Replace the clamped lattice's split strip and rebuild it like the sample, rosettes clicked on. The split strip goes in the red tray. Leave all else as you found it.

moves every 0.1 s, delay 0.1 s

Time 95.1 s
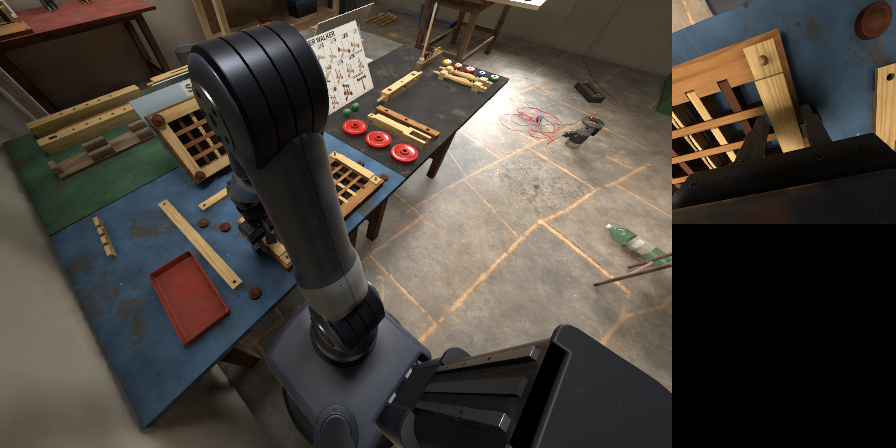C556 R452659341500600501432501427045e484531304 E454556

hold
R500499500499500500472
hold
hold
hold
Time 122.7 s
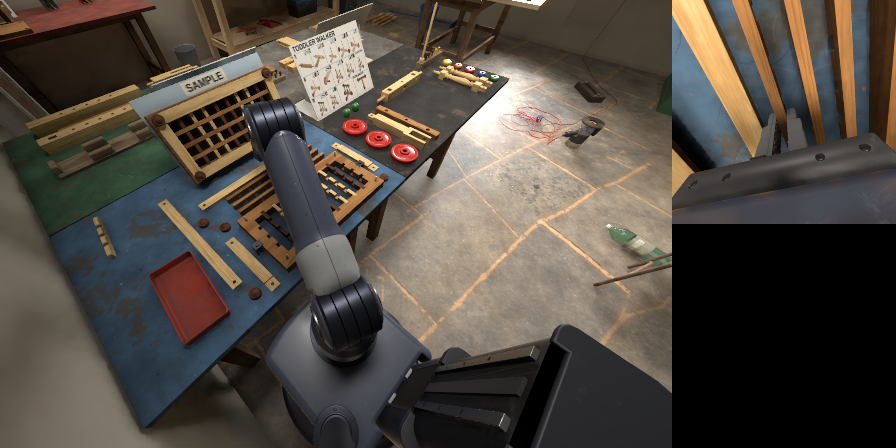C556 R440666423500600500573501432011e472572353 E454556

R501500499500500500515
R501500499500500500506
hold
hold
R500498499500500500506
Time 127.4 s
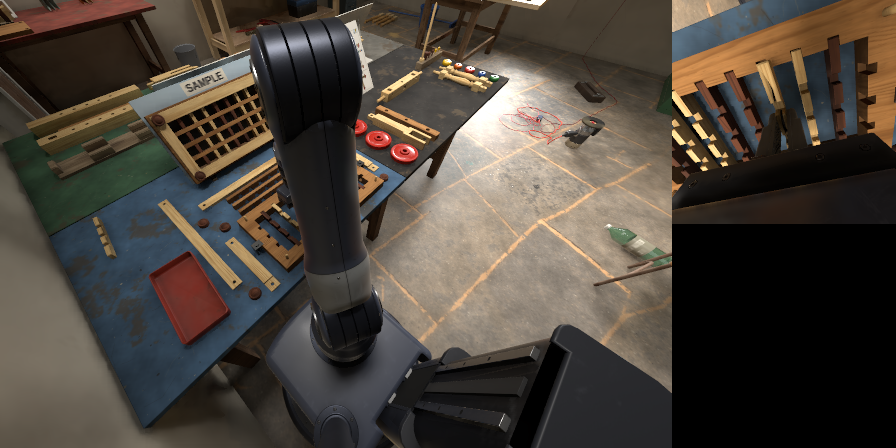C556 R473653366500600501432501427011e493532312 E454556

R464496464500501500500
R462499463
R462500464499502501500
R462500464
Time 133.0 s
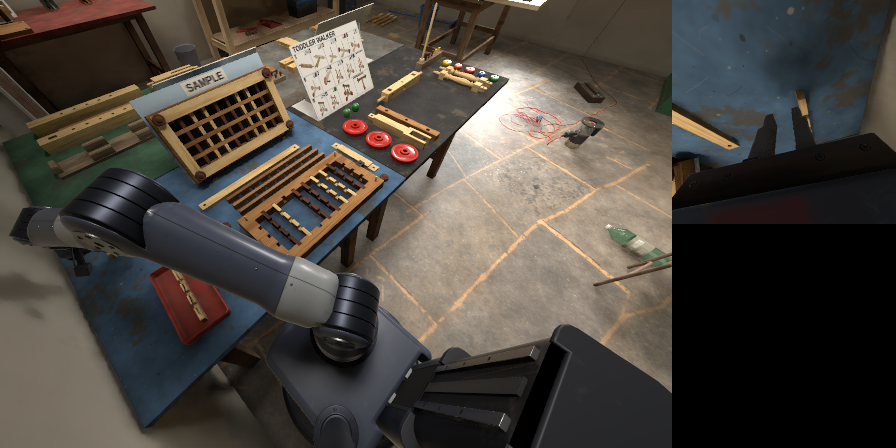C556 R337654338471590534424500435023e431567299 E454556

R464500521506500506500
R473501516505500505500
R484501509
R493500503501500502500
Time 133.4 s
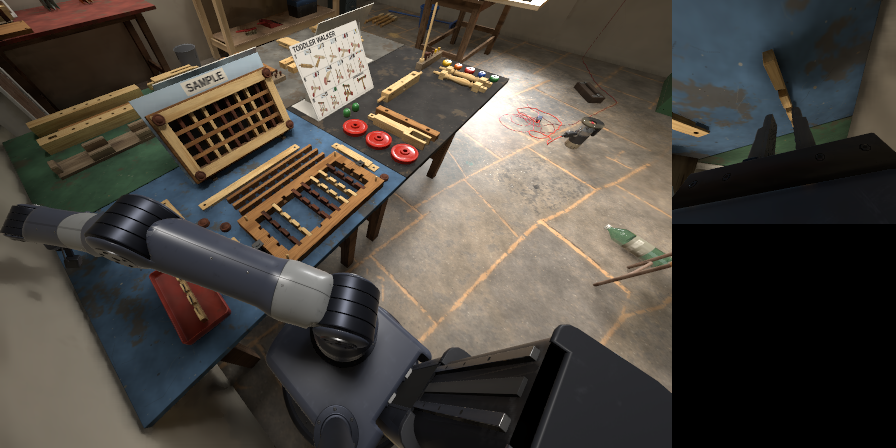C556 R323655346465584541424500435023e424582302 E454556

R499499501
hold
hold
R500507500
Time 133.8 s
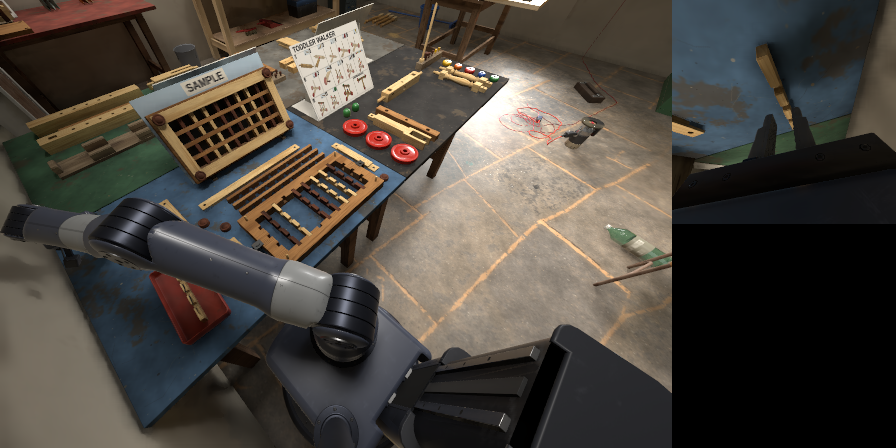C556 R322655347464584541424500435023e423585302 E454556

R500515499
R500519499
R501519500
R501515500
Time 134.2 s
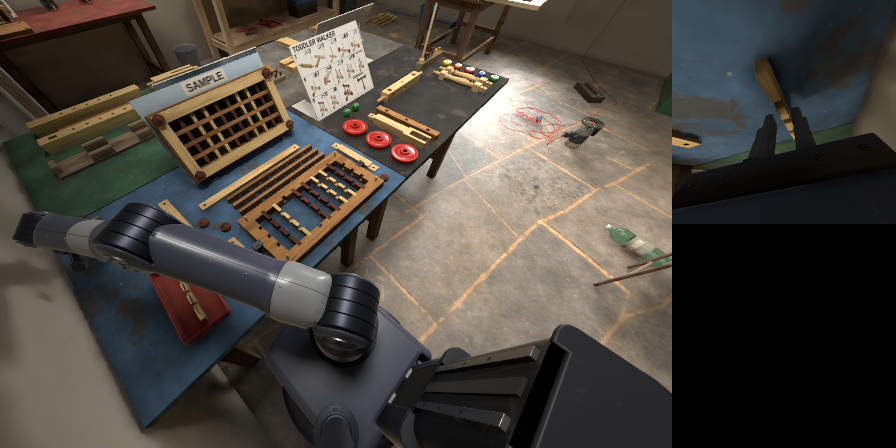C556 R322662347464584541424500435023e421588302 E454556

R501510500
hold
hold
R501499500500499500477
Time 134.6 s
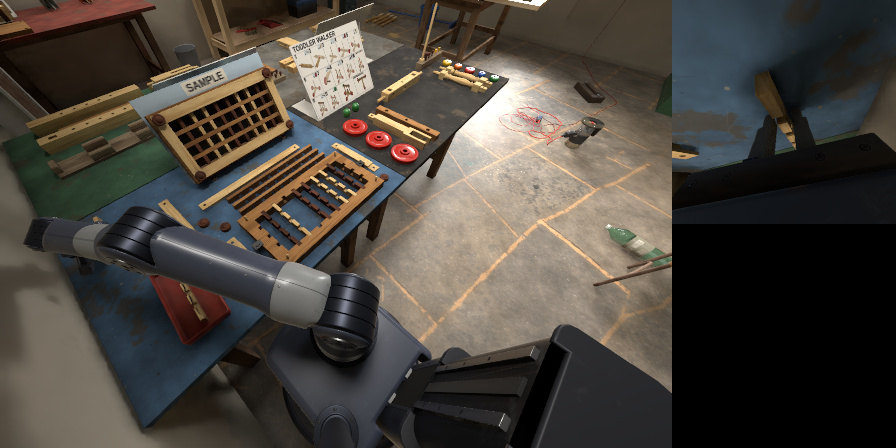C556 R322666347464584541424500435023e421590302 E454556

hold
hold
hold
hold
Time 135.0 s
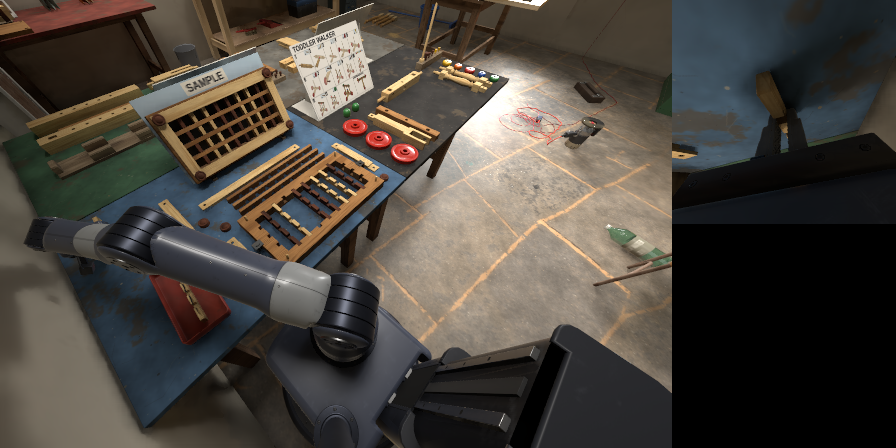C556 R322666347464584541425500434011e421590302 E454556

hold
R503485500
R506472501
R519465503
R534467505
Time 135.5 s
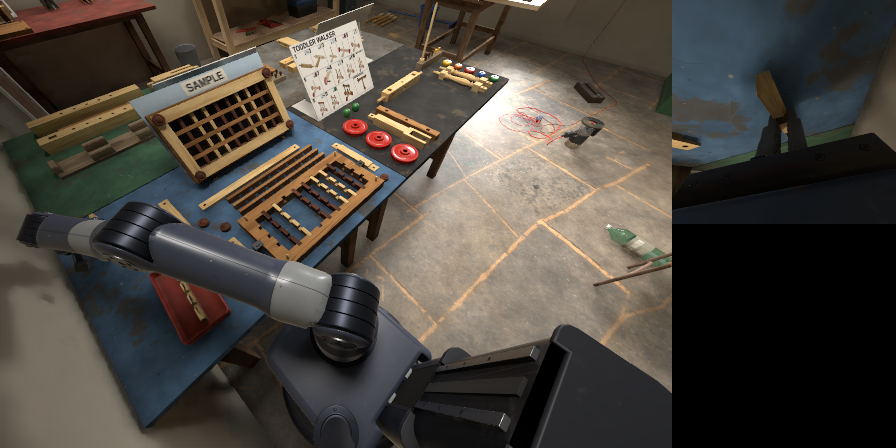C556 R322660347464584541425500434011e422586302 E454556

R546476507500499500500
R553489507
R556497508
R556499508500499500500
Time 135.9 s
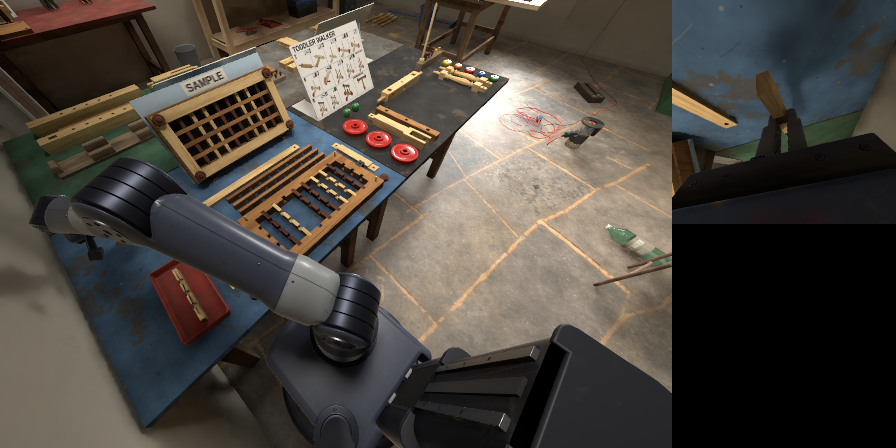C556 R341650350463584541425500433011e435564303 E454556

R556499508
R555499508500499499500
R557500508
R556500508
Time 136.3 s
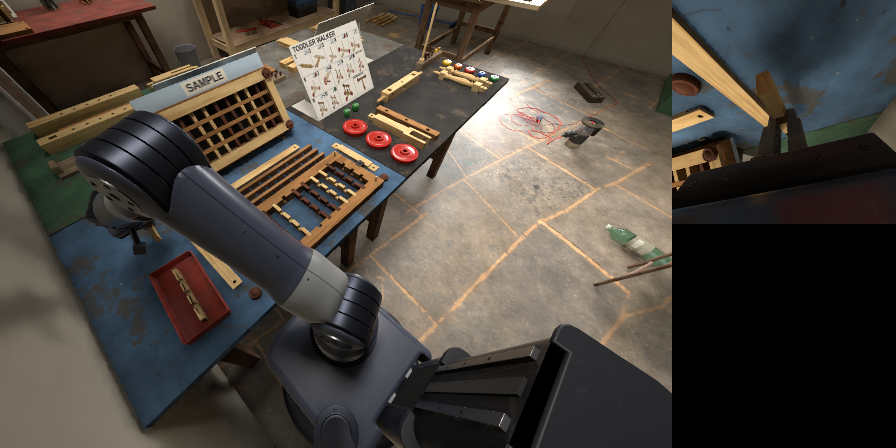C556 R365650353462583541426500432011e449549304 E454556

R555499508500499500500
R556499508
R555499508500499499500
R555500508500499499500
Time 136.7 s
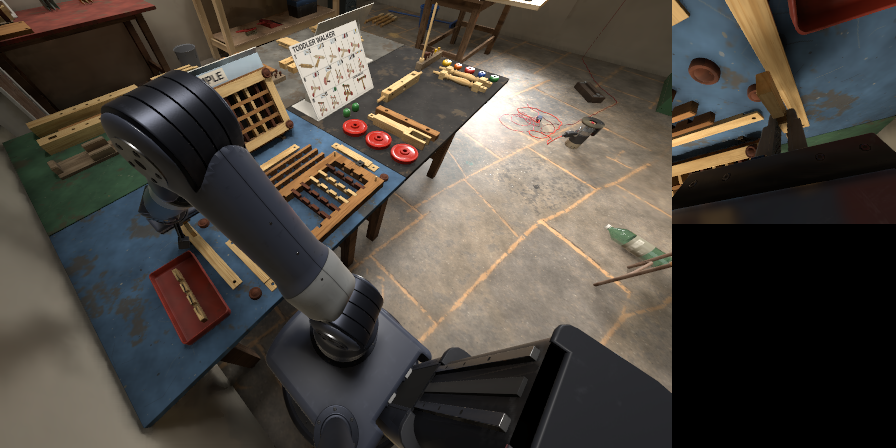C556 R389650356462583540427500431011e462540304 E454556

R554500508
R555499508500499500500
R547499507
R541500507
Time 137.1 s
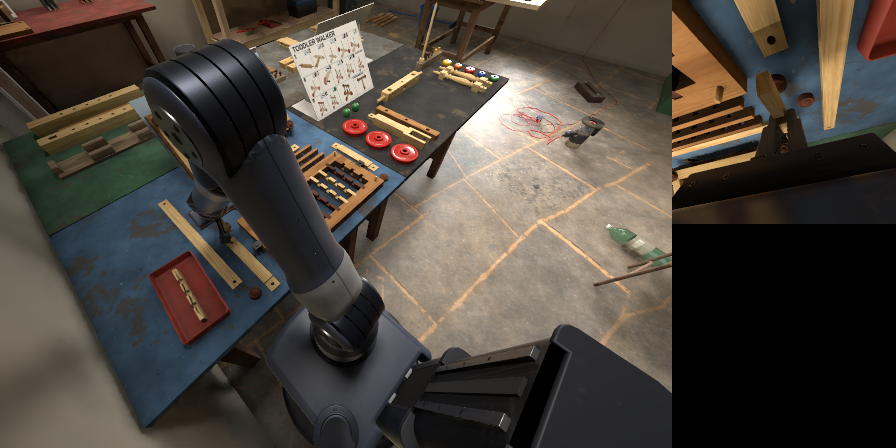C556 R413650360461583539429500430011e475534304 E454556

R536500506500499499500
R534499505
R531499505500499500500
R532500505
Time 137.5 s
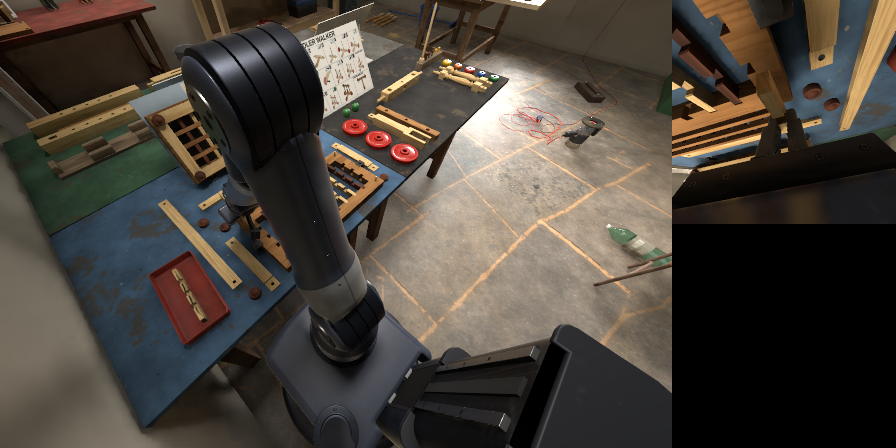C556 R429650362462584539429501429011e484531304 E454556

R535501506500499500500
R541500507
R547500507500499500500
R551501507500498500500
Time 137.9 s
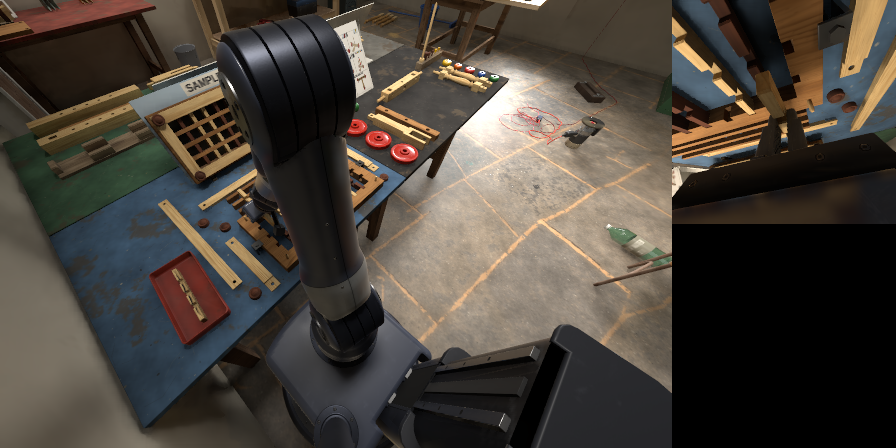C556 R445650364461584539430500429011e491530303 E454556

R553502507
R552504508
R545508507500499499500
R529514504
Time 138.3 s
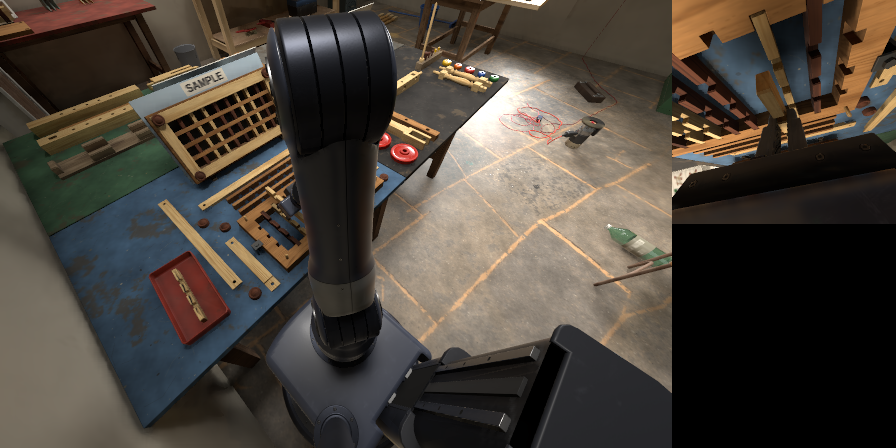C556 R467651368460583538431500427011e500529304 E454556

R513516502
R504510501
hold
R500500499
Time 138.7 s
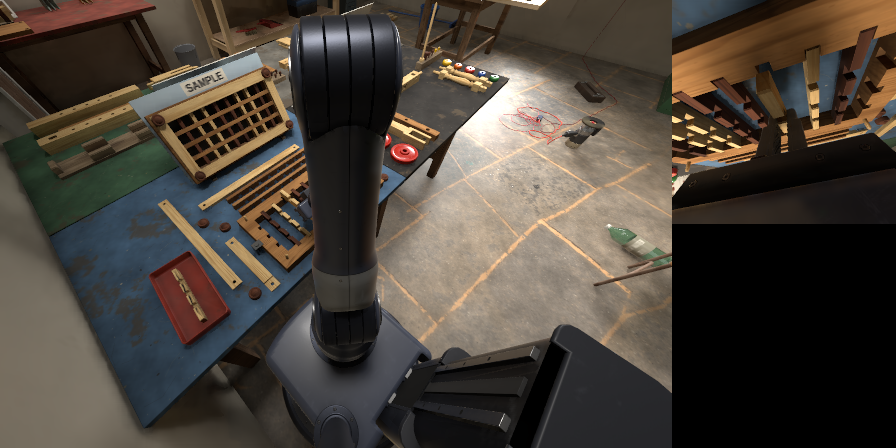C556 R476656369460584538432500427011e502531310 E454556

hold
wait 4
R499500499
hold
hold
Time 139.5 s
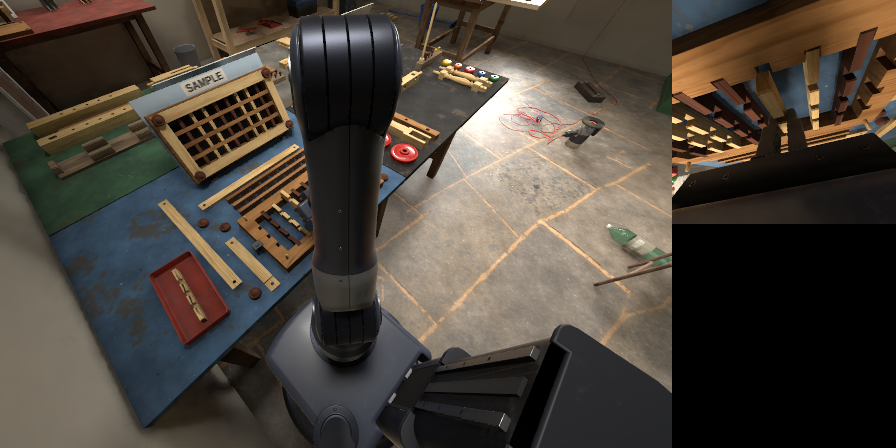C556 R475656369460584538432500427011e502531311 E454556

hold
R500500500
R500502500
R501504500
R501505500
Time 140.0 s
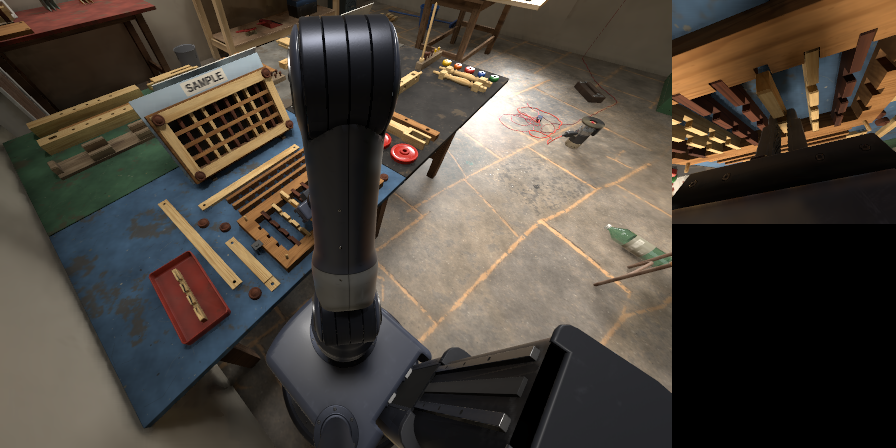C556 R475657369460584538432500427011e502531311 E454556

R500505500
R500505499
R500505499
R500505500
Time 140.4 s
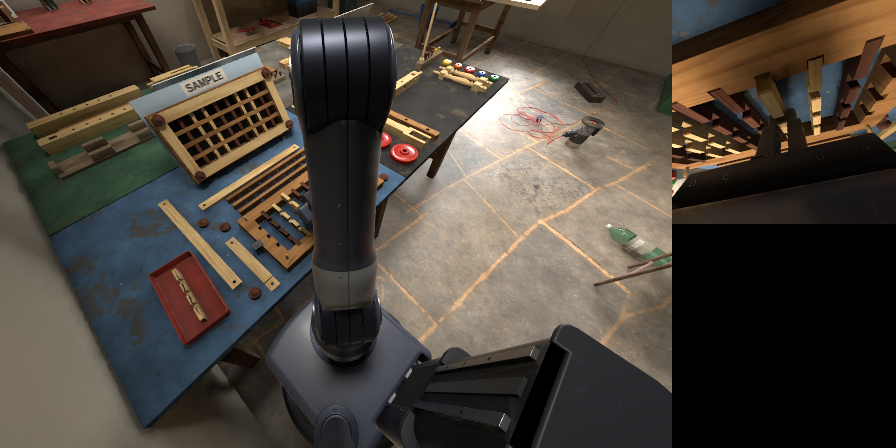C556 R475659368460584538432500427011e502532314 E454556

R500505500
R500505500
R500506500
R500506500
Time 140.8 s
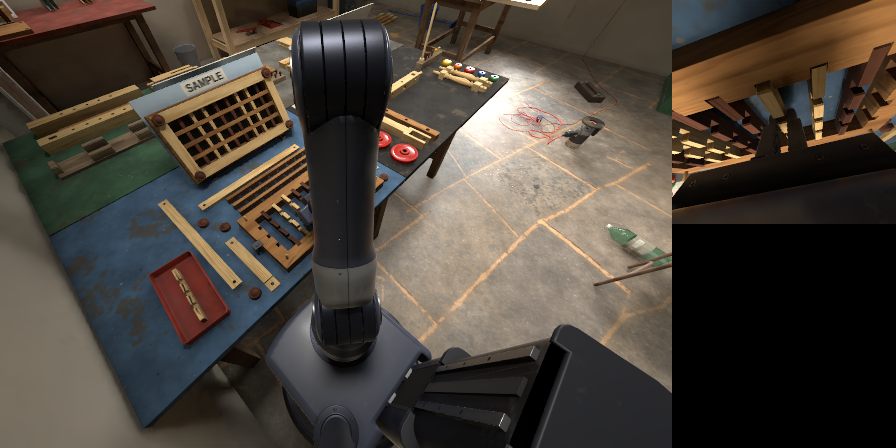C556 R475662369460584538432500427011e501533317 E454556

R500505500
R501505499
R501504499
hold
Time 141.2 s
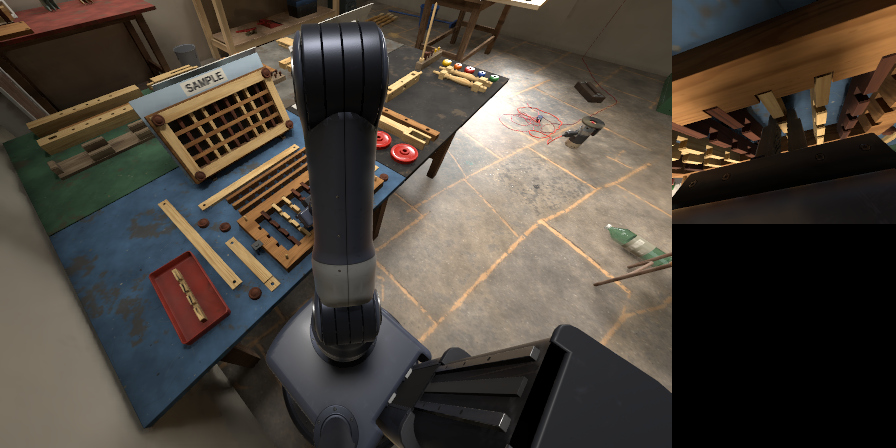C556 R475664369460584538432500427011e501535320 E454556

hold
R500501500500500500515
R500500500500500500512
R500499500
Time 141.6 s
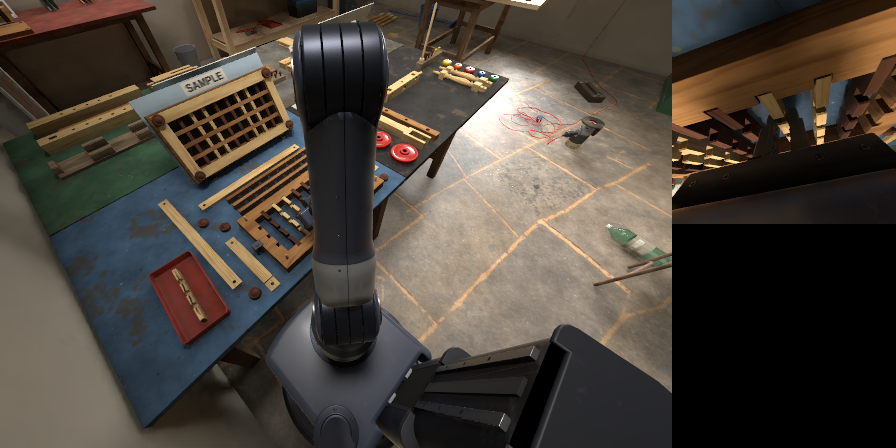C556 R475664368460584538432500427020e501535320 E454556

R500497500
R500488500
R499478501500499499500
R496475505500494497500
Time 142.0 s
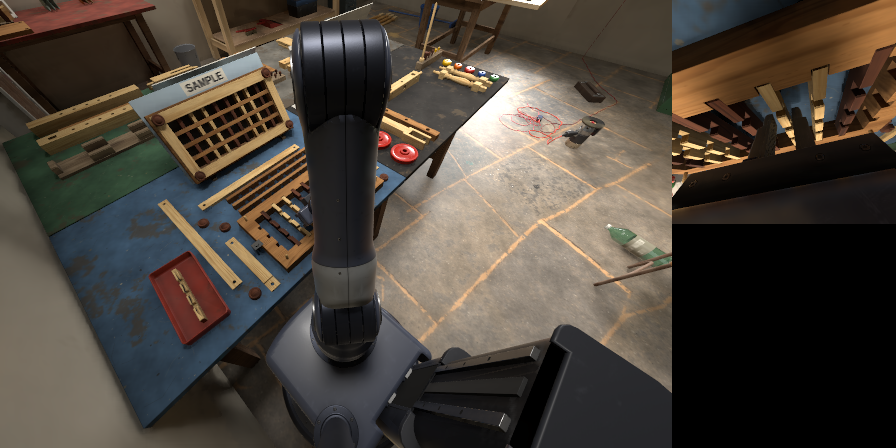C556 R475661368460584538432500427023e501534317 E454556

R491477512500487495500
R484485523500480492500
R478493532500474489500
R475499536501471488500
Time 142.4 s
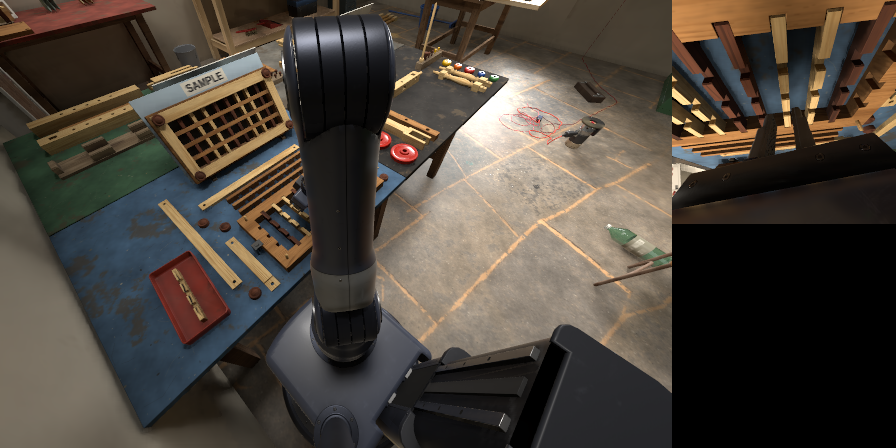C556 R470652376461587529451506413023e500531311 E454556

R475501537501470487500
R475501537501470487500
R476501537501470488500
R476501537500471488500
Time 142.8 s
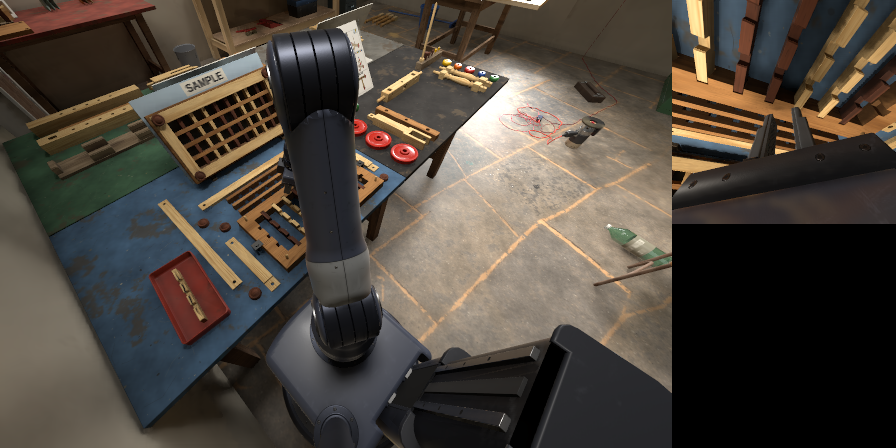C556 R459653392469594513496512401023e494538324 E454556

R476500538501471488500
R476500538501470488500
R477500537501471489500
R477501537501472489500
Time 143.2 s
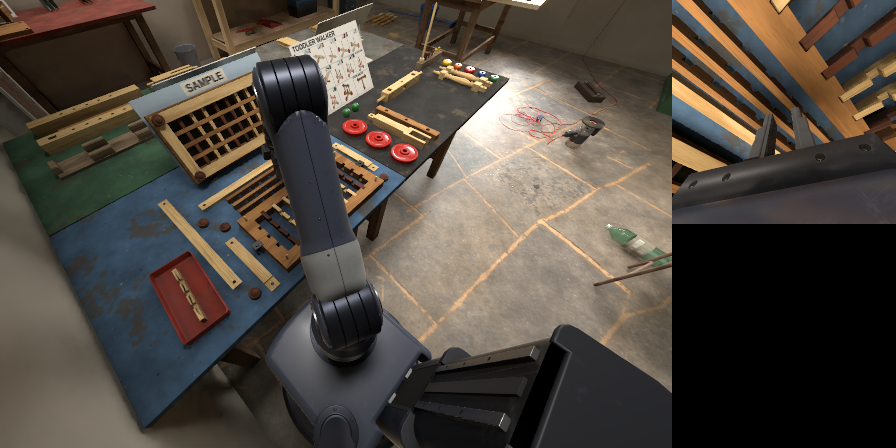C556 R448653409484599502542509410023e484549338 E454556

R480502533501475490500
R486505525501481492500
R491506516501487495500
R495503508501493498500
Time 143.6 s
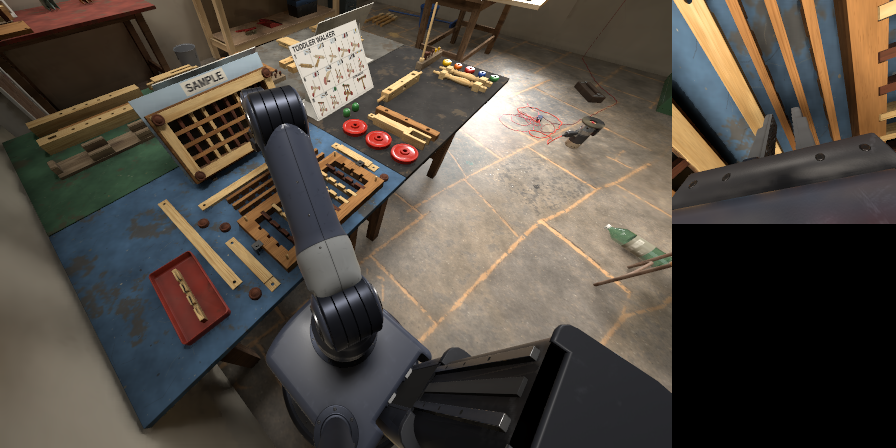C556 R441655422498600499571501429023e475565349 E454556

hold
hold
hold
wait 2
R501499499
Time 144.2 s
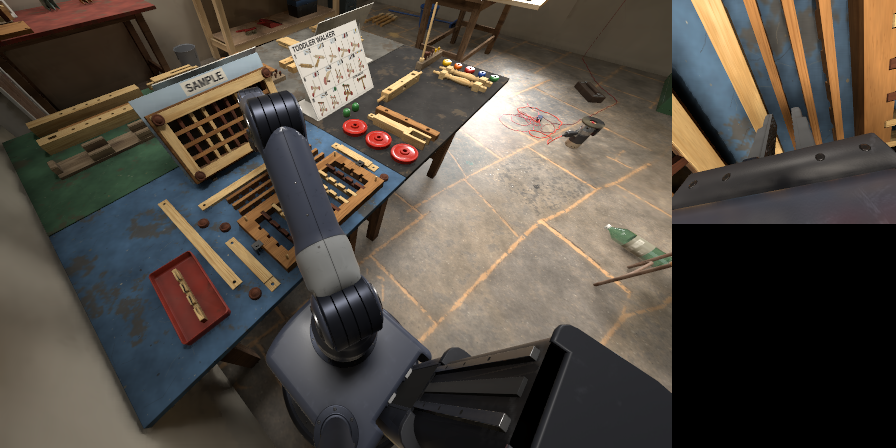C556 R440656423499600500573501432023e473568350 E454556

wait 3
R501507499
R501516499
R501520499
R501518499
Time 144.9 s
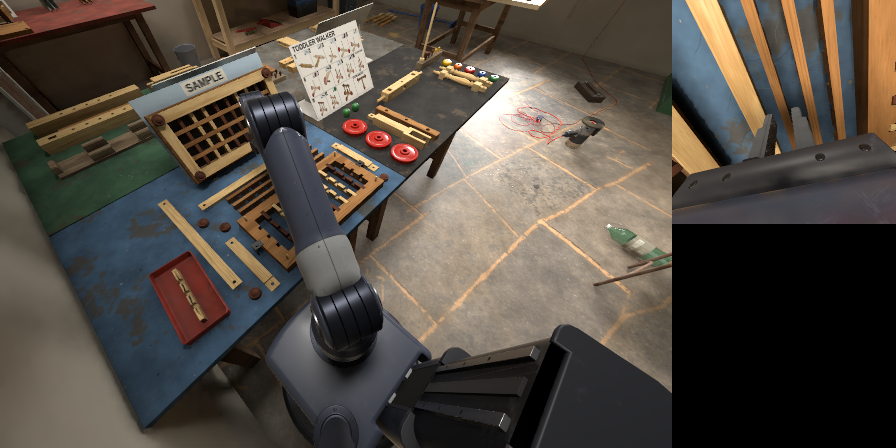C556 R440659423499600500573501432023e473569351 E454556

R501514500
R501509500
R500504499
hold
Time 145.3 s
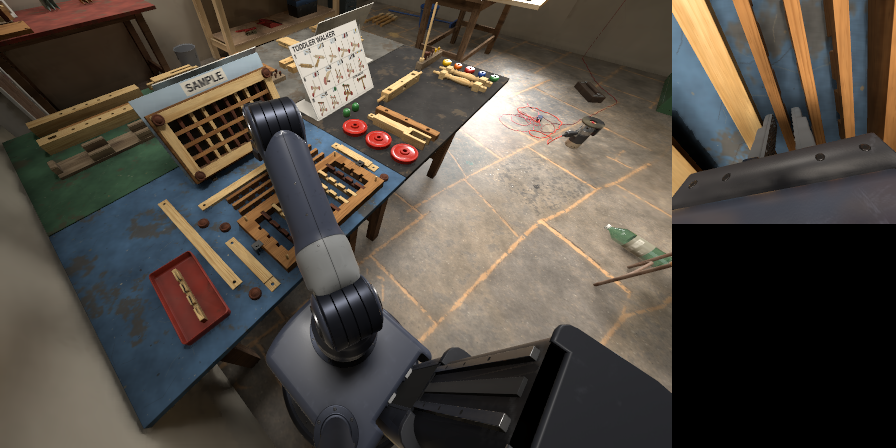C556 R440666423499600500573501432023e472572353 E454556

hold
R501499500500500500477
hold
hold
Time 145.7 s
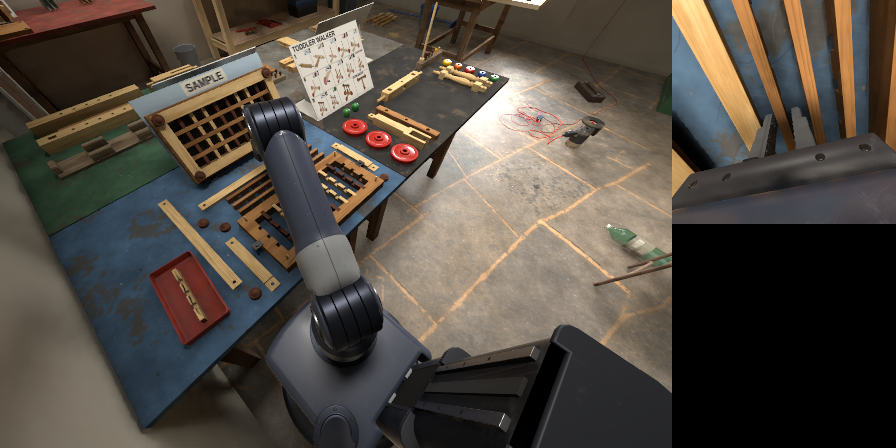C556 R440666423499600500573501432019e472572353 E454556

hold
hold
hold
R500486499
R501472498
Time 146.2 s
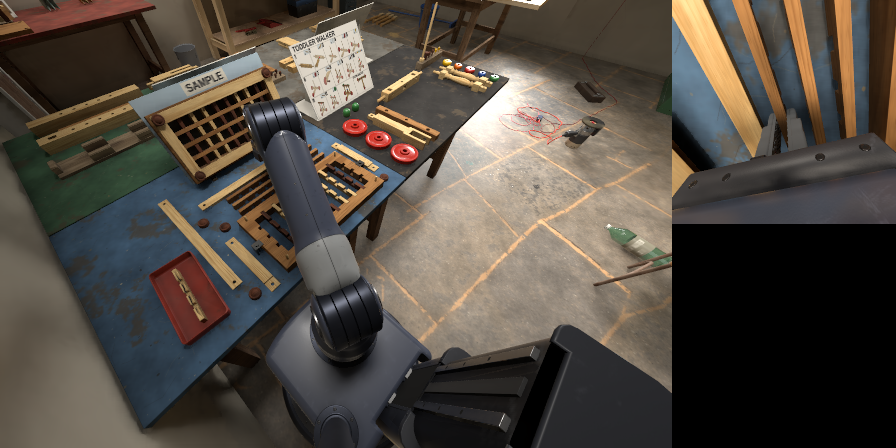C556 R440666423499600500573501432011e472572353 E454556

R505462495
R512462489
R524470478
R535480468
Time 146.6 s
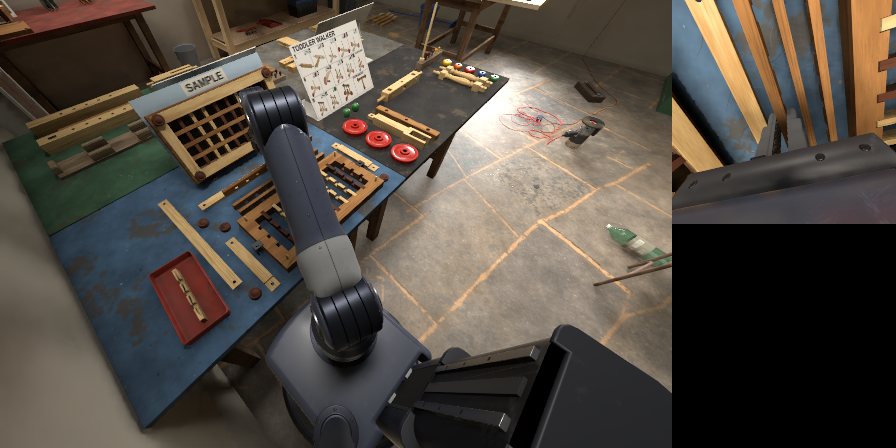C556 R443652420499600500573501432011e475563348 E454556

R540490464
R541496462
R542500462
R540502463
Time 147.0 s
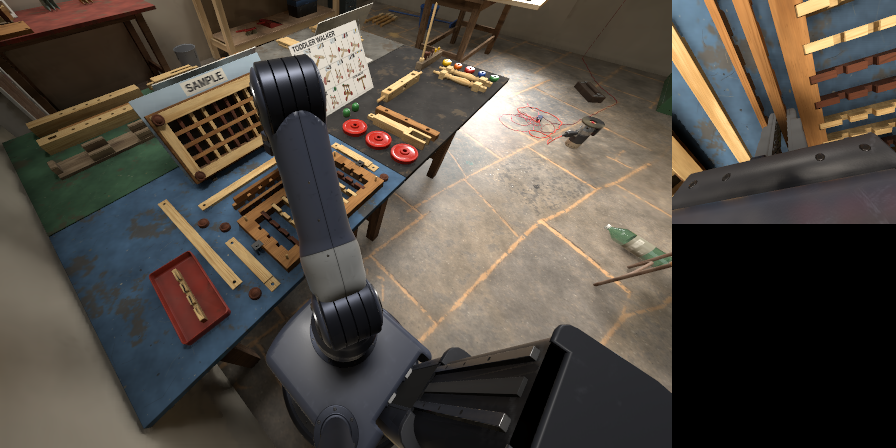C556 R459647405499600500573501432011e485547336 E454556

R533509469
R525517477
R514521488
R505519496
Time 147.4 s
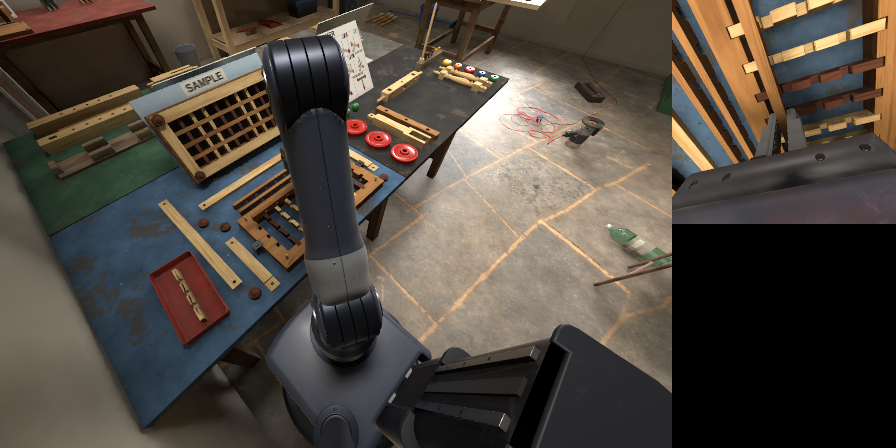C556 R473652392499600500573501432011e491540328 E454556

R501512499
R500503500
hold
hold
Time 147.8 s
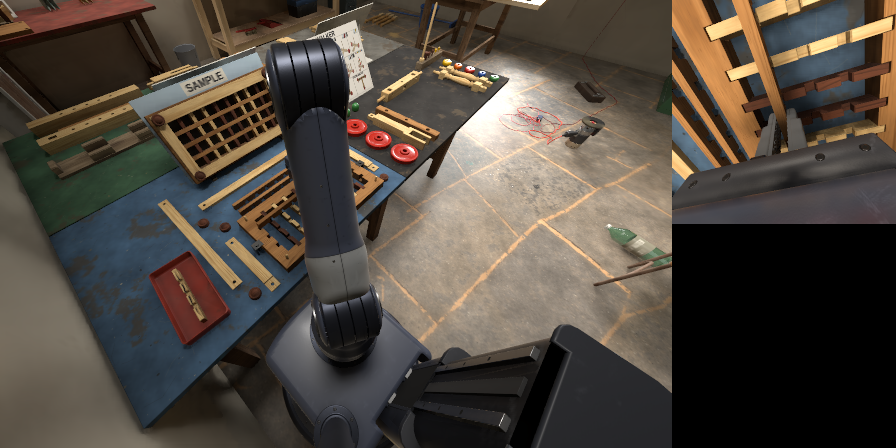C556 R475657391499600500573500432011e491542331 E454556

hold
R500500500
R500502501
R500503500
R500504500
R500505499
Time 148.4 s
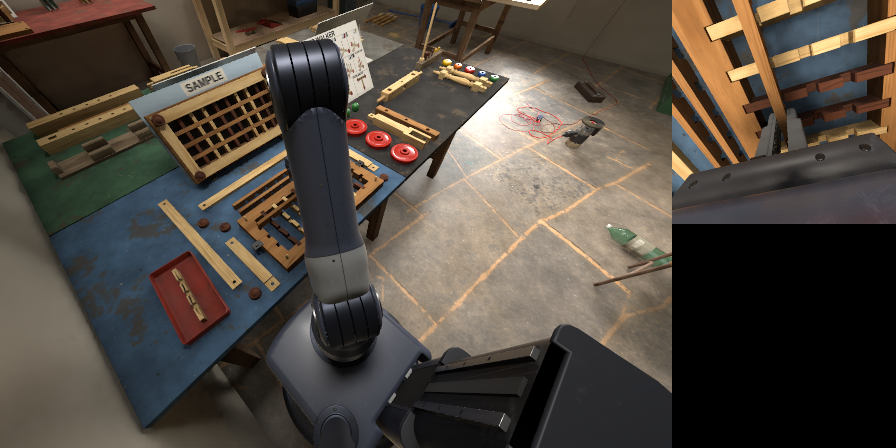C556 R475658391499600500573500432011e491542331 E454556

R500505499
R500505499
R500504500
R500504500
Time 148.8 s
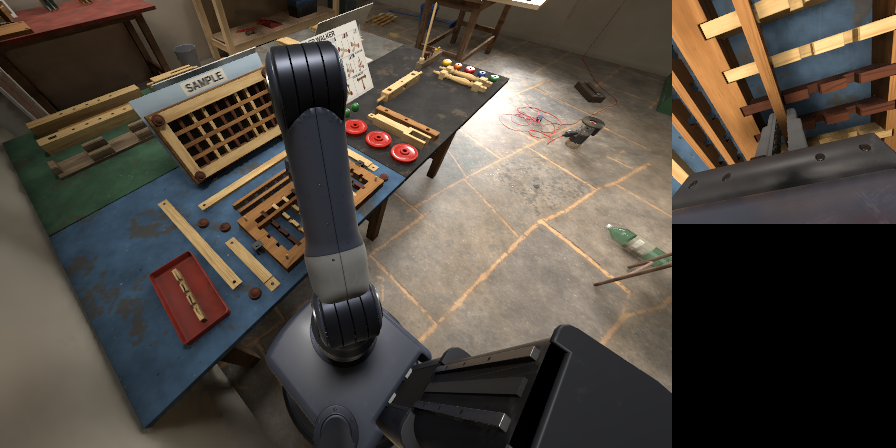C556 R474661391499600500573500432011e491543332 E454556

R500504500
R500505500
R500505500
R500505499
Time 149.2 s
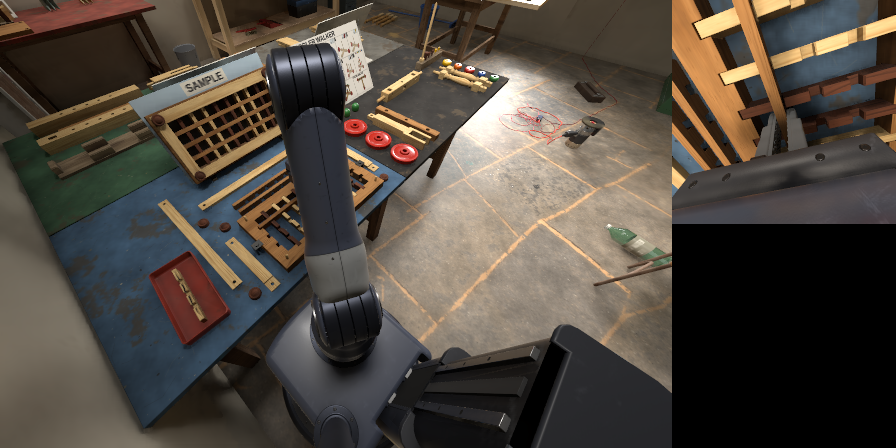C556 R474663392499600500573500432011e490544334 E454556

R500504499
R500502500
hold
R501500500
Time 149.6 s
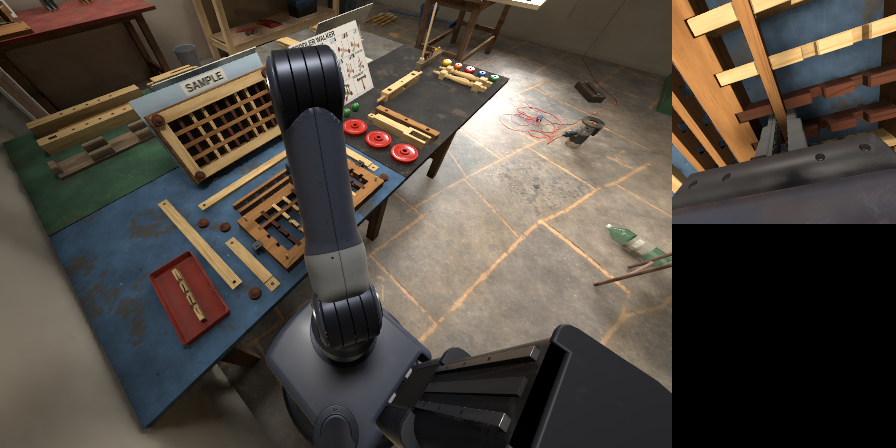C556 R474664392499600500573501432011e490545335 E454556

hold
R500500500500500500515
R500500499500500500506
R500499499500500500508
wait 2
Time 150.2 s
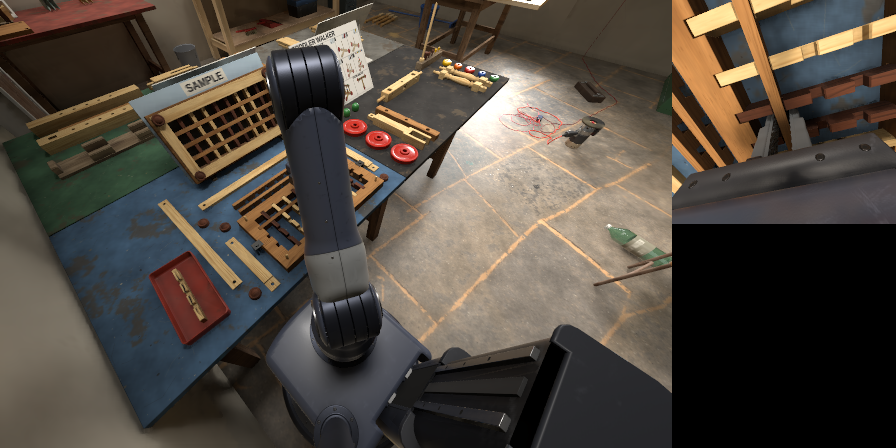C556 R474664391499600500573500432021e490545335 E454556

hold
R501498500
R501490500
R499481500
R493477505
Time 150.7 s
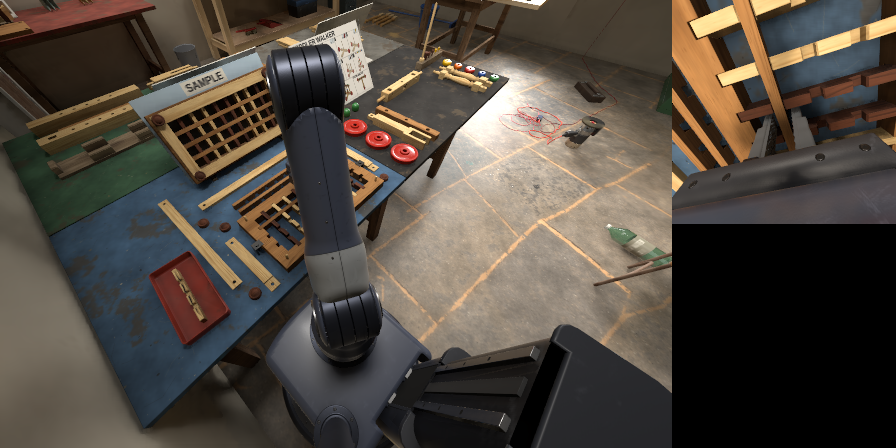C556 R475663392499600500573500432022e490544334 E454556

R486479513
R477487522
R470495527
R467499529
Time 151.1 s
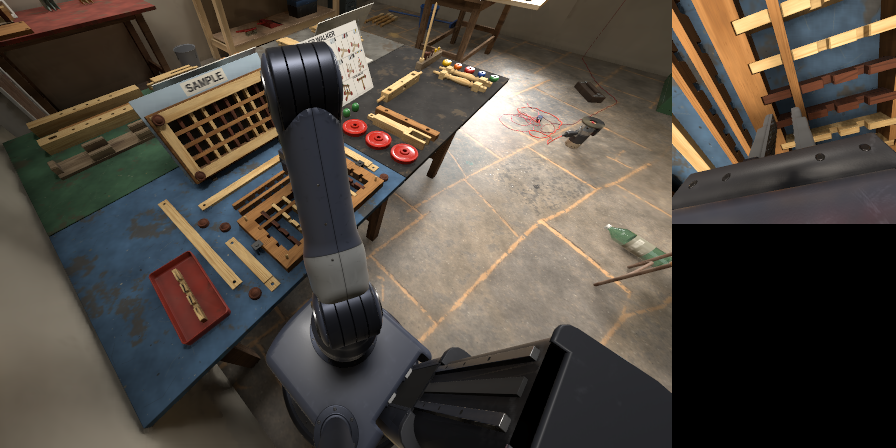C556 R468654397499600500573500432022e488544333 E454556

R471501526
R478502520
R485503513
R492502506
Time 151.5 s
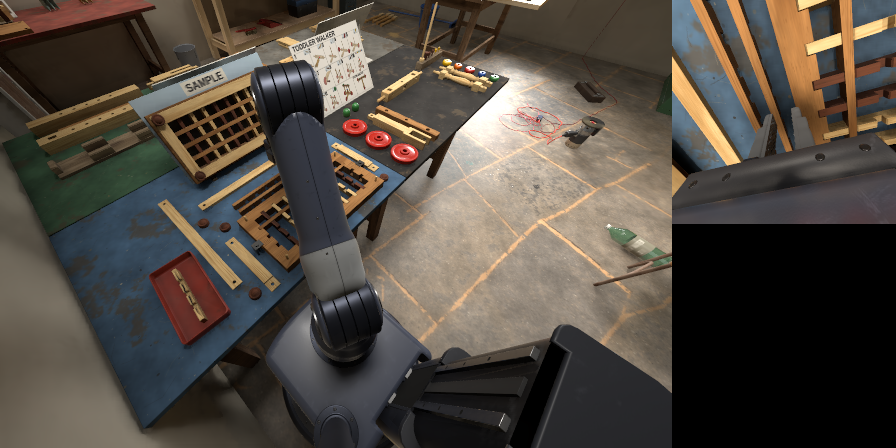C556 R456655408500600500573500432022e482553341 E454556

hold
hold
R501508500
R501516500
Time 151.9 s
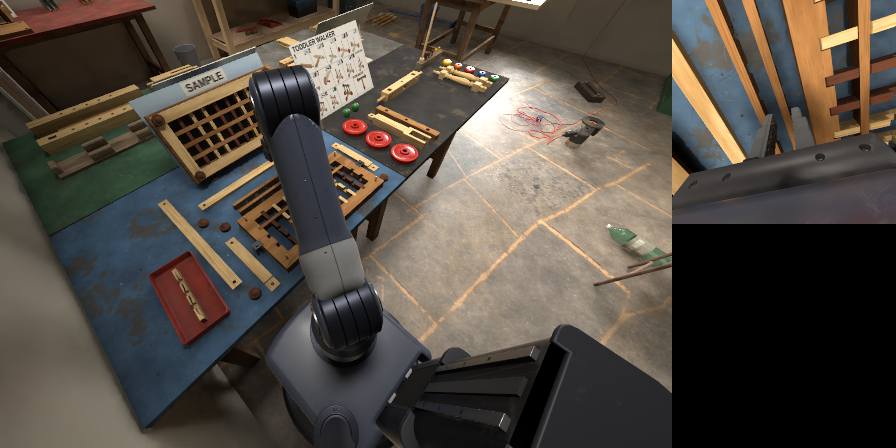C556 R454655410499600500573500432022e481554342 E454556

R501521500
R500519500
R500515499
R500510499
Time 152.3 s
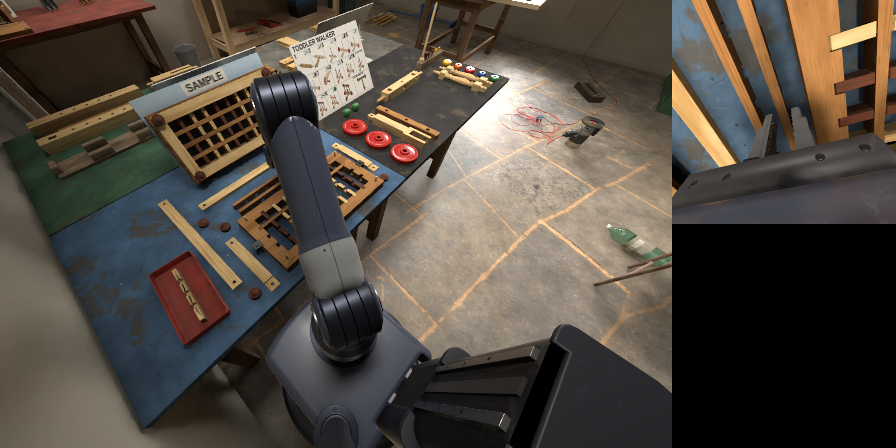C556 R454664410499600500573500432022e480558345 E454556

R501505499
hold
hold
R500499499500500500477
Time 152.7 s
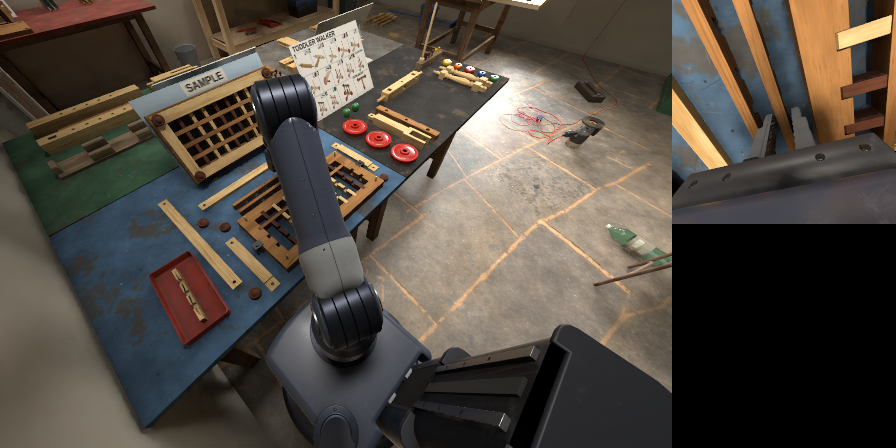C556 R454667410499600500573500432022e479559346 E454556

hold
hold
R501499500
hold
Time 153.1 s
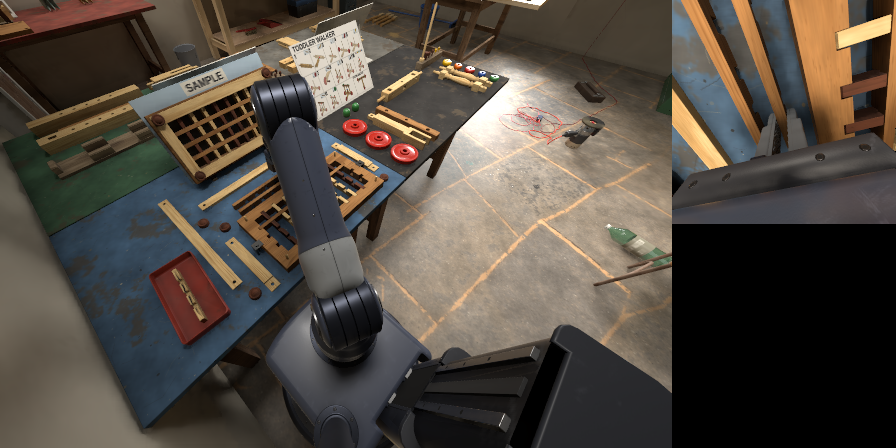C556 R454667410499600500573500432011e479559346 E454556

hold
hold
R500487499
R500474499
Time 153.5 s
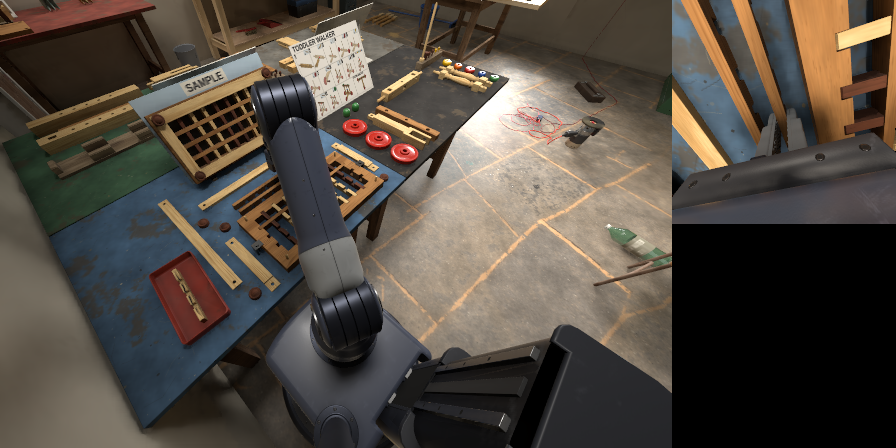C556 R454666410499600500573500432011e479559346 E454556

R500464499
R503461498
R513468489
R525480478
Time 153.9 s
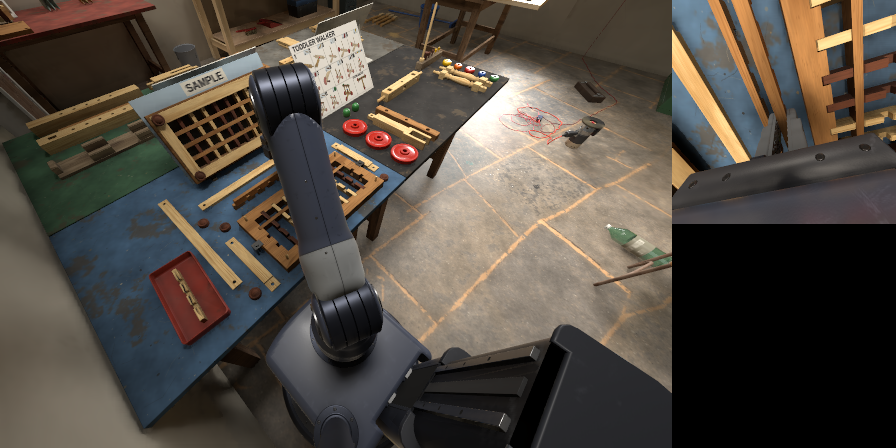C556 R455651409499600500573501432011e481553341 E454556

R533490469
R536496466
R538499465
R538503466
